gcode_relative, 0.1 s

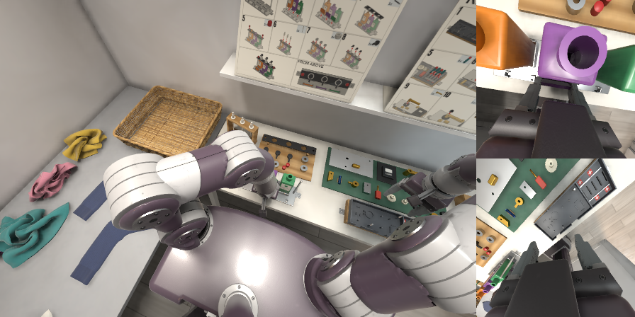R 376 -395 215, 1 1 -100, -53 -85 -1, 74. L 321 26 45, 30 1 -96, 1 -100 0, 55. Base. Camera 4 23 822, 47 19 -86, 36 -93 0

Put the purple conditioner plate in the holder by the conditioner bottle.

T2 G91 G1 X0.0 Y0.0 Z0.0 A0.0 B0.0 C0.0 S43.8
